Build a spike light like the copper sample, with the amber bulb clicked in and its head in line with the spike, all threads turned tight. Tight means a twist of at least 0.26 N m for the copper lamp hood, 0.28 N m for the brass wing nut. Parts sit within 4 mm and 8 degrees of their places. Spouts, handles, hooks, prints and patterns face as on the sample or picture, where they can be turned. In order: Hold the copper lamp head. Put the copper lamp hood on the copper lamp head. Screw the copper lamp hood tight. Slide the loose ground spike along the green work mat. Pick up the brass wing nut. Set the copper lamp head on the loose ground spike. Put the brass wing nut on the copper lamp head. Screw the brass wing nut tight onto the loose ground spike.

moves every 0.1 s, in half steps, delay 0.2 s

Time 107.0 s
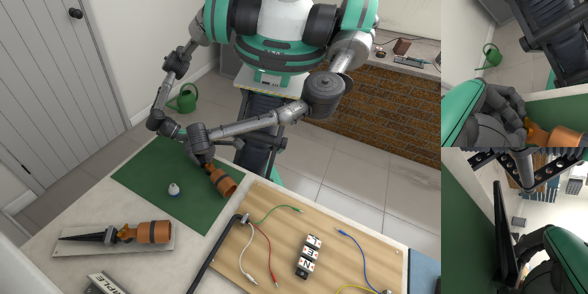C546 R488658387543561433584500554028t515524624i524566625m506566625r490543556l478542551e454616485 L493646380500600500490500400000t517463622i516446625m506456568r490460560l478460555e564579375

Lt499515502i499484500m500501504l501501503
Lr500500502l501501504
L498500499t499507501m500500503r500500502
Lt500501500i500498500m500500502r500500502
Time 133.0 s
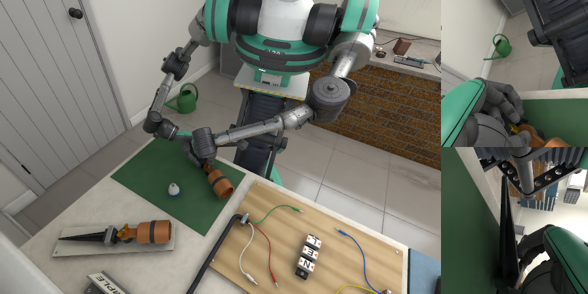C546 R487658387547561436580500560028t516524624i521568625m503565624r490543556l478542551e453616481 L493649380500600501503501400006t520468624i515437625m506456573r490459565l479461559e568582374

Lt489506500
L498500496497506500500t489506500
L497500495497530500500t489506500
Rt499541483 L494500495498552499500t489506500
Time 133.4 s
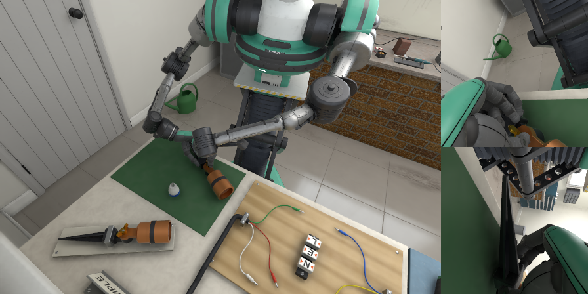C546 R487658387547561436580500560028t516524624i521568625m503565624r490543556l478542551e453616481 L493649380500600501503501400007t518469624i515437625m506456574r490460566l479461559e568582374

L493498497498540499500t489506500
L493500499498518499500t488506500
Lt487506500
Rt496541483 Lt486506500
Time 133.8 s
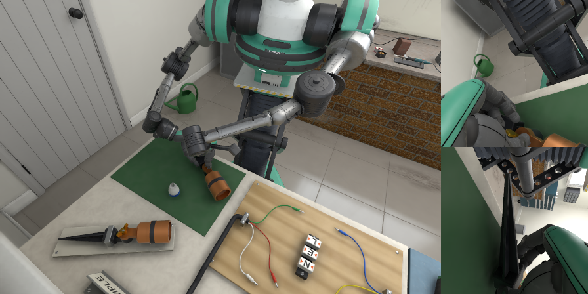C546 R487658386547561436581500559027t517524624i521568625m503564624r490543556l478542551e453616481 L493649379500600501478500403009t518470624i515437625m506456574r490460566l479461559e560581378

L493498499500498500500
L489490494500484500500t486505500
Rt495541483m503480490 L486484489497466500500t486505500e523490478
L489484488497434500500t486506500e562494455
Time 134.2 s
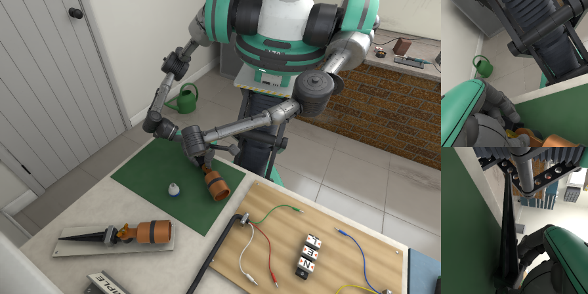C546 R486658386547561436581500559027t517524624i521568625m503564624r490543556l478542551e453616481 L493649379500600501479501402009t517470624i515437625m506456574r490460566l479461559e559581379

Rt494541482m501482491 L493490492499406502500e598504443
Rt494542482i500479492m497485493 L495494493499390502500e614506446
L496494492499388502500e609496457
L495494491500396503500t498503500e592486469
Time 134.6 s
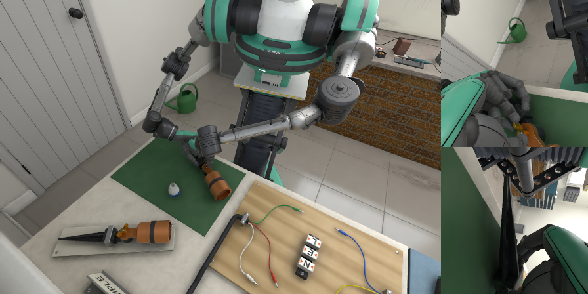C546 R486658387547561436581500559028t515522624i522566625m508564624r490543556l478542551e453616481 L492647378501600500532499405008t512470625i516436625m506456574r490460566l479461559e572580371

Rt497544482i499482494m499486494 L493494489499404504500t509497500i498500500e570472477
L494494488497410503500t511495500i497500500
L497494485497414503500e536472488
L497494485497418503500i496498500e532508498
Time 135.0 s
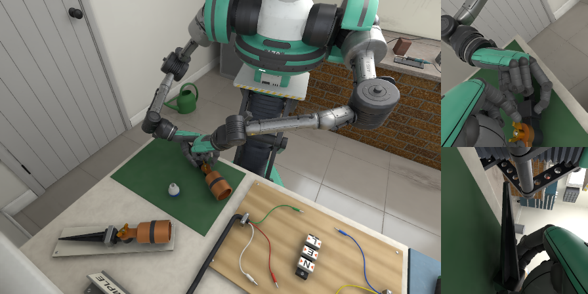C546 R486658386547561436581499559029t514519625i522565624m505561623r490543556l478542551e453616481 L492646379502600500586499450011t510473625i518438625m506456574r490460566l479461559e590578364

L498494483497416503500e528544507
L498494480495408503500i496495501e513552513
Rt503545481m500484493 L499500494497402503500i498495501
Rt513542483m499480491 L498496499497396503500i500499500
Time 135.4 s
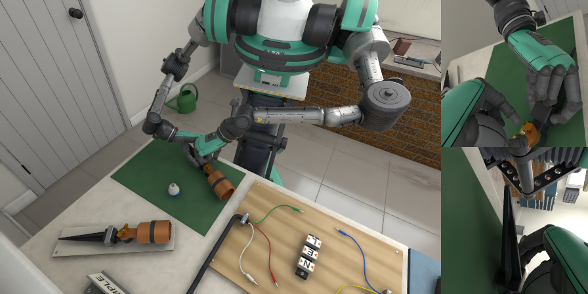C546 R487659387548561437580499560027t505523623i523564625m506565624r490543556l478542551e454616480 L491645378502600501600498507008t515470624i515438625m506456574r490460566l479461559e597578363

Rt516540484i498483493 L498500499497390503500
Rt518540485 L498500499496386502500e427540533
L500498500497386500500
Rt518541484m498479490 L500498500497386500500
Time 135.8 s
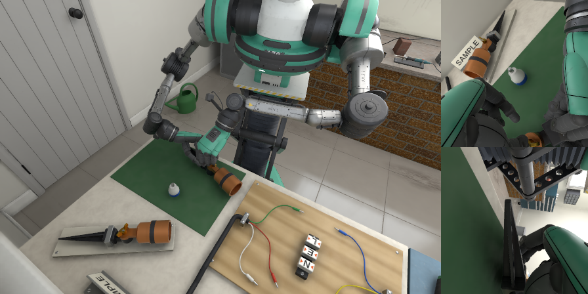C546 R487659387548561437580500560026t501525622i523564625m507567625r490543556l478542551e454616481 L491645377500600501567499574009t515470624i515436625m506456574r490460566l479461559e592589367

L502500501497394500500e414524549
Rt517542483 L503500503497422500500e434498531
L502504501497450500500
L501516498497476500500
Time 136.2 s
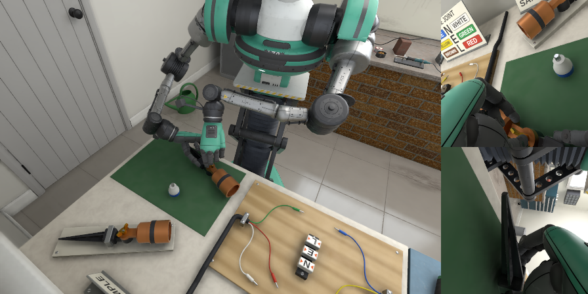C546 R487659387548561437580500560028t507523624i523565625m506566624r490543556l478542551e453616481 L491645377500600501497499600009t515470624i515436625m506456574r490460566l479461559e574596377

L501526498498502499500
L503524497498542499500e530492476
Rt512544481i498480492 L502522494498572499500
L505520491500586497500t503500501
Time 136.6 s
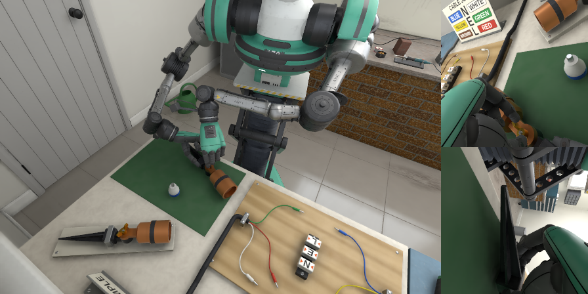C546 R487659387547561437580500560028t510523624i523565625m506565624r490543556l478542551e454616481 L490646378499600501488499599009t513470624i515436625m506456574r490460566l479461559e569596380

L506520492500588497500
L508520493498588499500t499499500
L508520493498590499500t496499500
L508520491498590499500t493500500
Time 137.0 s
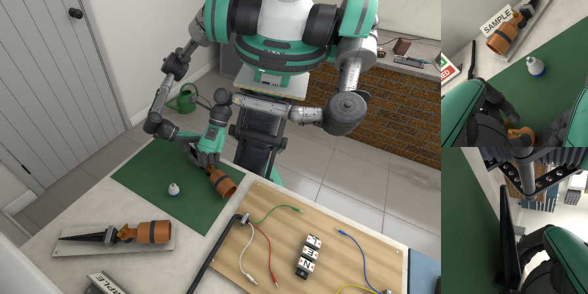C546 R487659387547561437580500560028t511523624i523565625m506565624r490543556l478542551e453616481 L490646378500600501548499588009t520471624i515436625m506456574r490460566l479461559e582591371

Rt513544481 L506520489498578499500t490501501e548470479
L507518488497544500500t488503502
Lt486505502
Lt486507502
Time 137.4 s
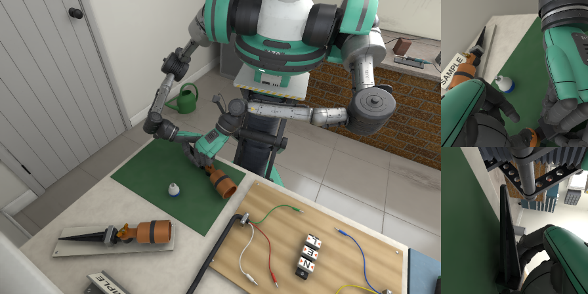C546 R487659387547561437580500560028t511522624i523565625m505565624r490543556l478542551e453616481 L490646378500600501588500547004t523466623i515436625m506456574r490460566l479461559e593585365

L506522492t488508501
Lt501501500
Lt506499500
Rt513544480i497479492m500482492 L499496504500502500500
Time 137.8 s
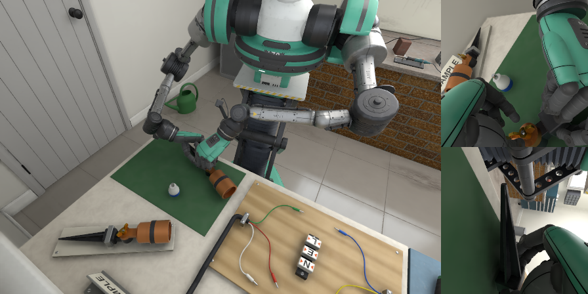C546 R487659387548561437580500560028t512523624i523566625m505565624r490543556l478542551e453616481 L491649377500600500589500545011t508472625i515436625m506456574r490460566l479461559e595584365

L499498504
hold
hold
L500500500500504500500
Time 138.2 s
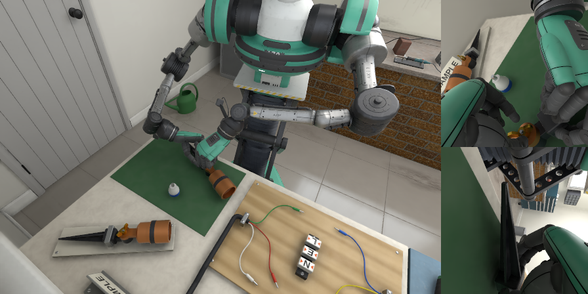C546 R487659387548561437580500560028t513523624i523566625m506565624r490543556l478542551e453616481 L491649378500600500590500544010t514471625i515436625m506456574r490460566l479461559e595584365

L502498501500532500500
L503498500498562499500
L501498498498574499500
L500498497501574498500
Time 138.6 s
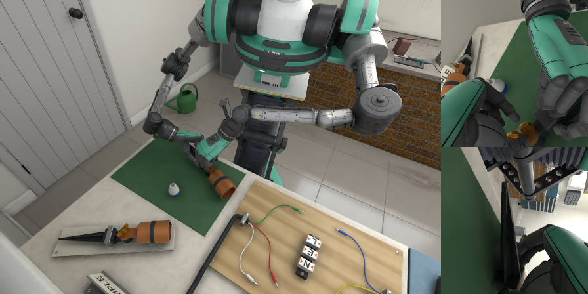C546 R487658387548561437580500561028t513523624i523566625m506565624r490543556l478542551e453616481 L491649378500600500596500529010t514471625i515436625m506456574r490460566l479461559e596583365

L498498499503574500500
L497496500502572501500
L497498500500552503500
hold
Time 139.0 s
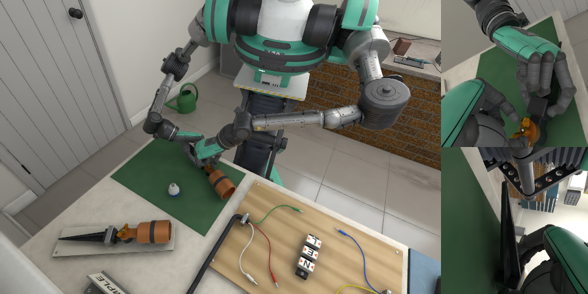C546 R487658387548561437580500560028t513523624i523566625m506565624r490543556l478542551e453616481 L492649378501600500597499475010t514471625i515436625m506456574r490460566l479461559e595576363

hold
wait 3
L500500497
L500502497
Rt513544480
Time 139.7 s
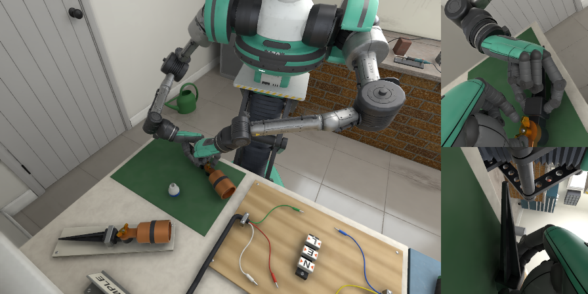C546 R487658387548561437580500561028t513523624i523566625m506565624r490543556l478542551e453616481 L491649378499600500592500460010t514471625i515436625m506456574r490460566l479461559e594578363

L500500500
hold
L500500500500502500500e496492499
L502500501501524498500
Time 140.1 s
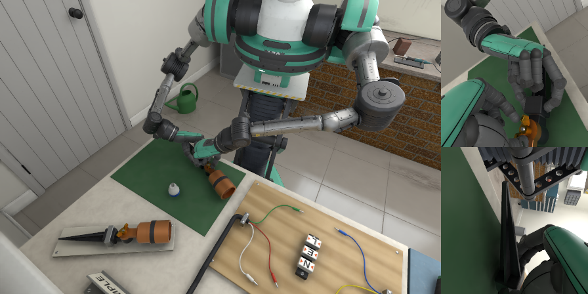C546 R487658387548561437580500561028t514523624i523566625m506565624r490543556l478542551e453616481 L491649378500600500592500460010t514471625i515436625m506456574r490460566l479461559e594578363

L502500501500554497500
L503500503498574499500
L503498503500578500500
L503498503500578500500t501499499
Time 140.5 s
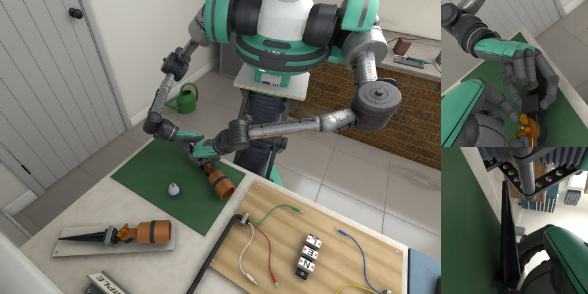C546 R487658387548561437580500561028t515523624i522566625m506565624r490543556l478542551e453616481 L492649378501600500583500444010t514471625i515436625m506456574r490460566l479461559e591580364

L503500505501578498500i500501500e427498523
L503498505501558498500t496499499i500503499
Rt511541482i498476491m499479490 Lt493498499i501504499
L503498503500508500500t490498499
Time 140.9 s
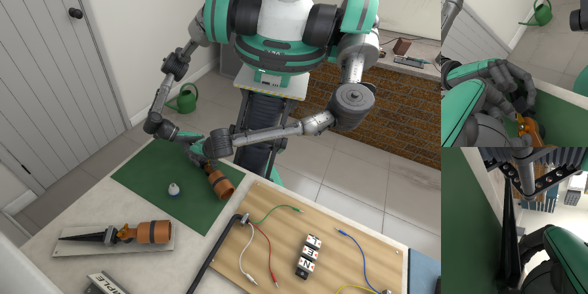C546 R487659387548561437580500561028t515525624i523568625m506567625r490543556l478542551e453616481 L492649378500600500539500408011t521471625i515434626m506456574r490460566l479461559e578582369

Rt510538483i497473490m499477489 Lt488498499i501505499
Lt486498499
Lt485498499i501506499
Lt483498499
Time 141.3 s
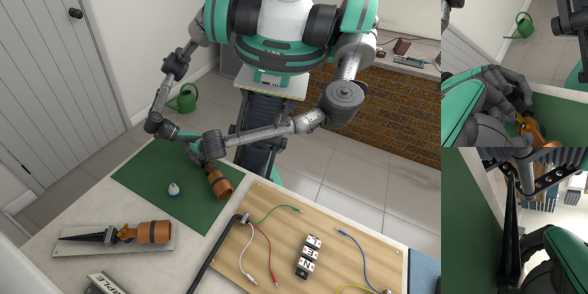C546 R488659387548561437580500560028t516526623i523570626m507568625r490543556l478542551e454616481 L492649378499600501529501404011t523471624i515434626m506456574r490460566l479461559e575582370

Lt482497499i501507499
L503498503498518499500t481497498i501507498
L505498504498546499500i501508498
L505498504498568499500t481496497i502508498
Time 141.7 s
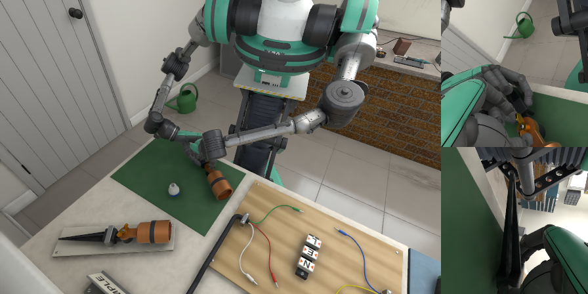C546 R488658387548561437580500560028t517526623i522570626m508568625r490543556l478542551e454616481 L492649378499600501529501404011t521471625i515434626m506456574r490460566l479461559e575582370

Rt508537484m497476488 L505498504500566497500t481496497i502509498
L505498504500540497500t480495497
Lt479494496i502509497
L507498501498508499500t478493495
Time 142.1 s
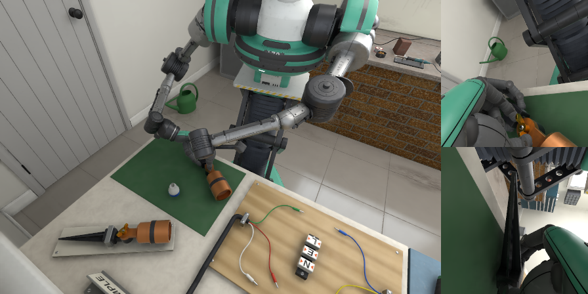C546 R488659387548561437580500560028t517527623i522571626m507569626r490543556l478542551e454616482 L492649378499600501493500400012t520472625i515434626m506456574r490460566l479461559e564581376

Rt507536485m500475488
Lt478492495
R500500500500500500500 L500500500500500500500t478491495i502509498
Rt505535485
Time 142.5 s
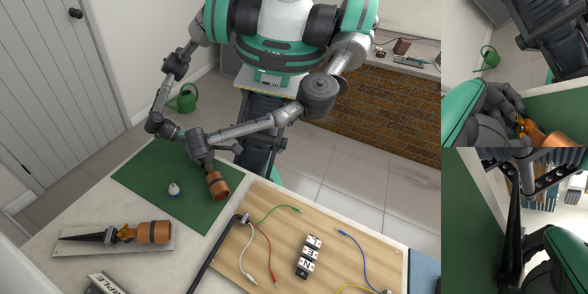C546 R488659387547561437580501560028t517528623i521571626m506569626r490543556l478542551e454616482 L492649378499600500488500401012t518473625i515435625m506456574r490460566l479461559e562581377

Lt480490495
Lt481489494
R497502500 Lt481488494i502510497
Rt503535486 L502498504498508499500
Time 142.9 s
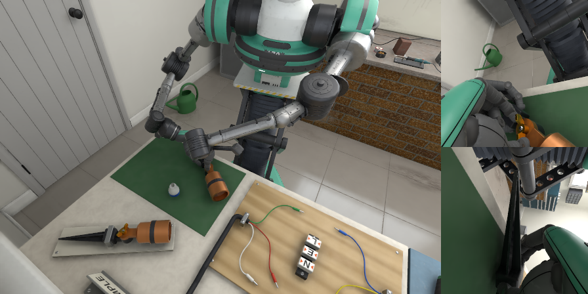C546 R488658387546561436580501559028t519527623i522571626m508568626r490543556l478542551e454616482 L492649378499600501490501400013t515474625i515435626m506456574r490460566l479461559e562581377

L505496507498520499500t482487495
L507492508498532499500
L508492506498526499500t483485495i502511497
Rt502535486m497475487
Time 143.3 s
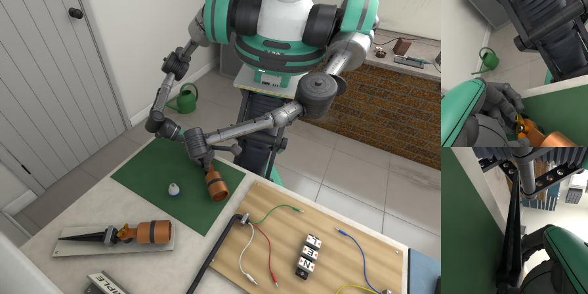C546 R488658387547561436580501559028t519527623i522571626m508569626r490543556l478542551e454616482 L492649378499600501483500401013t515474625i515435626m506456574r490460566l479461559e561581377

Lt483484494
Li502512497
Rt503534487 Lt484484494
Lt484483494
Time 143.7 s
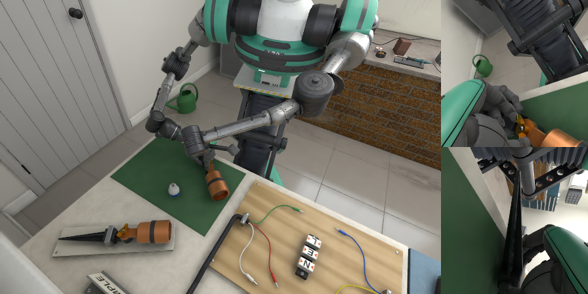C546 R489659387547561436580501560028t517528623i521572626m503569626r490543556l478542551e454616483 L493649379500600500477500403013t516474625i515435626m506456574r490460566l479461559e560581378

L503492505498500499500t485483493
L502484504498486499500t485482493
Rt502534487 L503480503500460500500t486482493i503512496
L503484503500428500500e580502452
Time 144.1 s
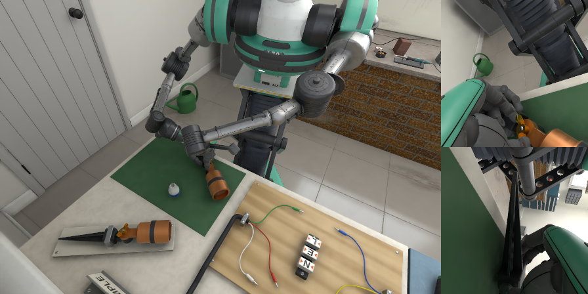C546 R488659387547561436580501560028t516527623i520571626m503568626r490543556l478542551e454616483 L492648379500600499480499402012t516473625i515435626m506456574r490460566l479461559e560581378

L503488503500404500500t490484494i503513496e604504448
Rt504538485i500474490 L502488501502394501500e612502454
Rt505540484i500476491m502479490 L502488501500394503500t497487495i502513496e604494464
Rt503542483i500478492 L500490500500398503500t501494498i501506498e588484474
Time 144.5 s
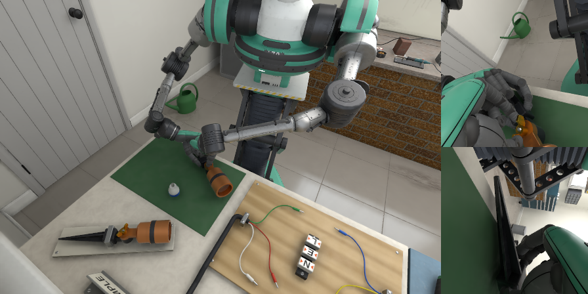C546 R488658387547561436580501560028t514524624i520568625m503565624r490543556l478542551e454616482 L493647379501600499537498407005t507466623i516437625m506456574r490460566l479461559e575581369

L500494500500404503500t508509504i498493502e568472480
L500496500500412503500t510513505i498489503
L502496501500416503500t507511504e537498496
L502496501502418501500e529528506
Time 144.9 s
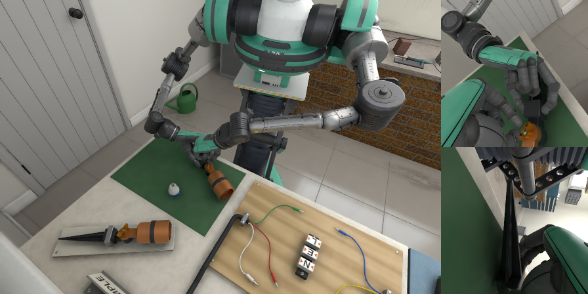C546 R488659387547561436580501560028t514523625i522566625m504564624r490543556l478542551e454616482 L493645379502600500590498456000t509462622i517443623m506456574r490460566l479461559e593578363

L502498501500414500500i499498501
L500498500499412502500t501501500
L499498502497404503500
L500500500499394502500
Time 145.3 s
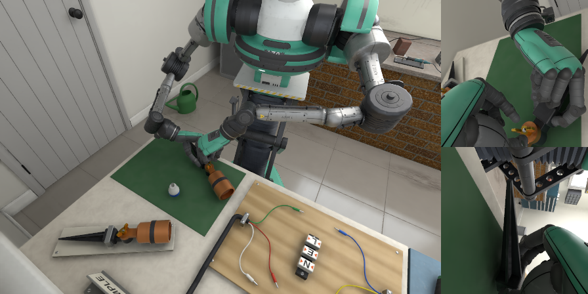C546 R488659387547561437580501560028t514523625i522566625m504564624r490543556l478542551e454616482 L493644379501600501599499516009t514470624i515436625m506456574r490460566l479461559e599580364

L500500500499390502500e435544527
L502500501498388499500
Rt503543482i499479492m502481491 L502500501498388499500
L502500501498390499500e409534552
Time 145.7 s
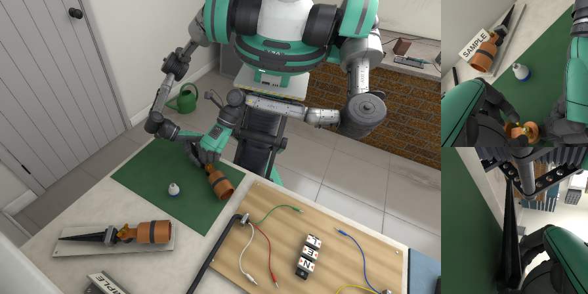C546 R488659387547561437580501560028t514523625i522566625m504564624r490543556l478542551e454616482 L493644379499600501560500580009t515470624i515436626m506456574r490460566l479461559e592590368

L503502503500410497500
L503502503500438497500e445498527
L503514503500466497500
L500526500e488498506
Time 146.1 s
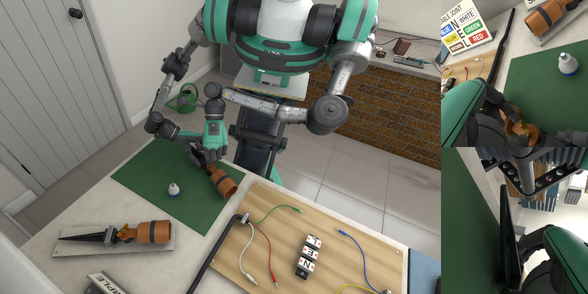C546 R488659387547561437580500560028t512523625i524565624m509565624r490543556l478542551e454616482 L493644379499600501493499600009t515470624i515436626m506456574r490460566l479461559e575597377

Rt507543482i497481493 L500526500500528497500e517494485
L502520501501572498500e554482462
L503518503504598498500e581484455
L503514503503606497500
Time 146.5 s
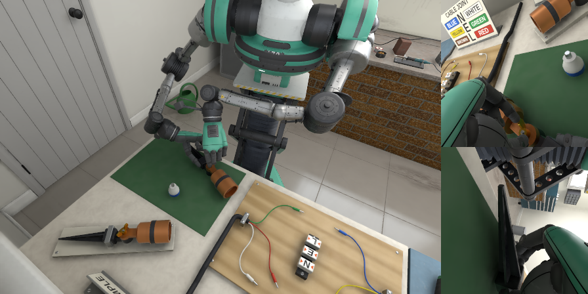C546 R488659387547561437580500560028t513522625i524565624m509565624r490543556l478542551e454617481 L492646378499600499498501600009t515470624i515437625m506456574r490460566l479461559e572595377

Rt507543481 L504510501503578497500t497500500
L504500498500534500500t495500500
Rt511542482m496479490 L504502498500508500500t493500500
L504502498t492499500
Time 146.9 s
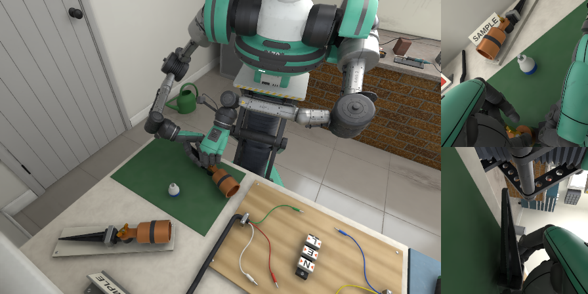C546 R488658387547561436580501560027t510523624i524565624m509566625r490543556l478542551e454617482 L492648379500600500555500583010t520471624i515436626m506456574r490460566l479461559e586591369

Rt512542482 Lt491500500
Lt491500500
Lt490500500
Lt490501499
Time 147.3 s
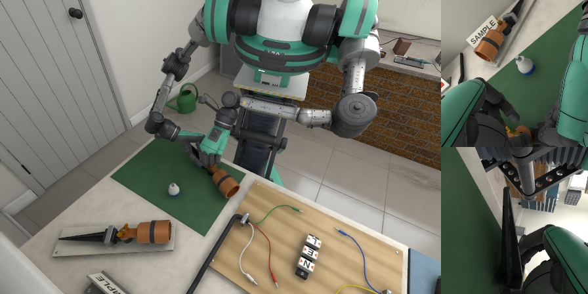C546 R488659387548561437580501560028t510524624i523565625m506566625r490543556l478542551e454617481 L492648379499600500556500583008t519469625i515436626m506456574r490460566l479461559e587591369

Rt513542482 Lt489501499
L502494501
L498484506t489502499
L496472505t489502499
L499464502t491503500
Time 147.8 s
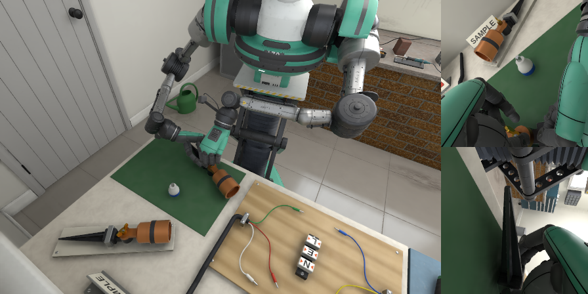C546 R489659387548561437580501561028t511524624i523566625m506566625r490543556l478542551e454617481 L492648380499600501556500583007t517469624i515436626m506456574r490460566l479461559e587591369

L502460501t496503500
L500462503t506501501e498480493
L499476502t508500501
hold
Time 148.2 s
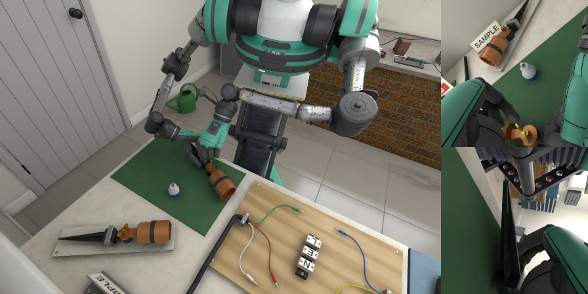C546 R488658387548561437580501560028t516523625i523566625m505565624r490543556l478542551e454617481 L492641380500600500556500583010t507471624i515436626m506456574r490460566l479461559e586589369

Lt503499500
L500500500
Rt506536487i498483494m500485493 L500498500t500501500i500499500
R499500502t502514497i499494498m500494498 L500492500t500507500i500493500
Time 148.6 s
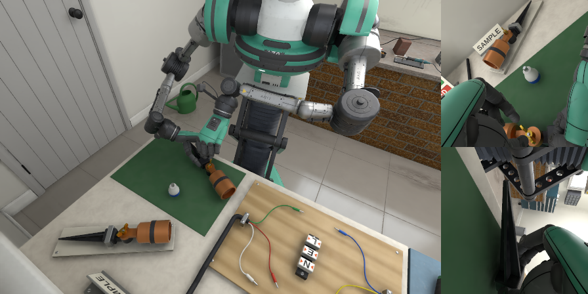C546 R488658387548561437580501560028t516523625i523566625m505565624r490543556l478542551e454616481 L491638380500600500556500583010t515471625i515436626m506456574r490460566l479461559e586587368

Rt500499500i500501500m499500500 L500486500t500512500i500488500
R499498502m500501500 L504478501t500511500i500489500
R500496500t501499500i500502500m500501500 L512470502
Rt501499500i500502500m500502500 L523462503
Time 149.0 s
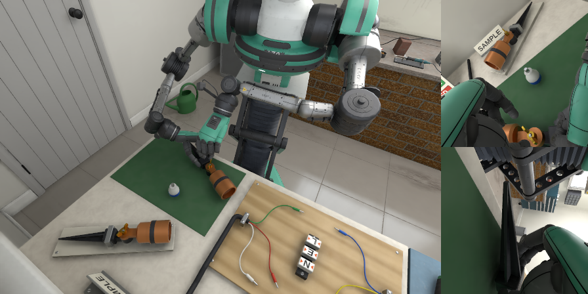C546 R488659387547561437580501560032t515520625i523567625m505566625r490543556l478542551e454616482 L492636380500600500556500583022t515479625i515427626m506456574r490460566l479461559e586586368

R500494500t500495499i500505500m500505500r500500501l500500501 L533460506
R498486506t500492499i501510500m500512500r500498504l501498503 L542462508
R494476511t499491499i501513500m501514500r500499503l501497504 L545466508
R489458520t499495500i500509500m501509500r500498506l500499504 L541474507e532484490
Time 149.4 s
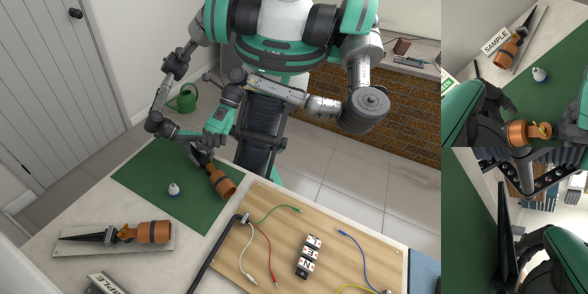C546 R488658387547561437580501560039t516517625i523572625m505570625r490543557l478542552e453616482 L497628381500600500556500583029t515483625i515423626m506456574r490460566l479461559e589584366

R484442529i500504500l500500503 L533478506
R481436536r500499504l500500503 L525484505
R480436538t500501500 L516488503
R483450530r500500502l501500502 L509494502
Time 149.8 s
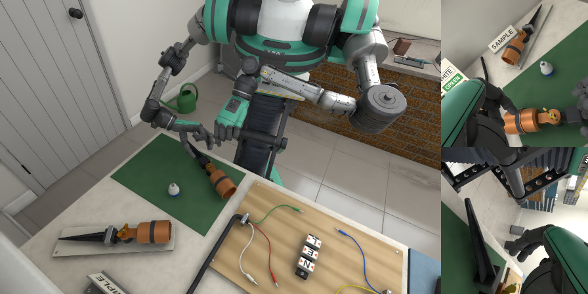C546 R485648392547561436580501560057t515510624i523582625m506582625r490540563l478540557e451613486 L505623383499600500557500582029t515483625i515423626m506456574r490460566l479461559e596581364

R488466518r500500502
R492482509
Rl500499501
hold
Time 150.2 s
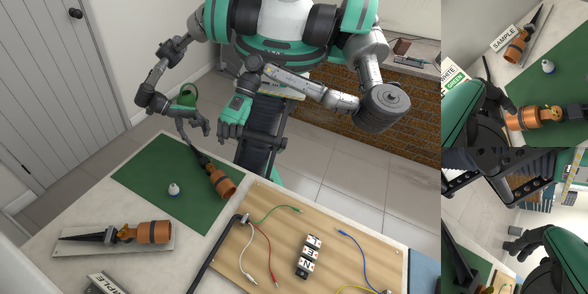C546 R482638398547561436580501560056t515511624i524582625m506582625r490540566l479540559e448607493 L507622383500600500556500583029t515483625i515423626m506456574r490460566l479461559e598581364

hold
hold
hold
L499498502
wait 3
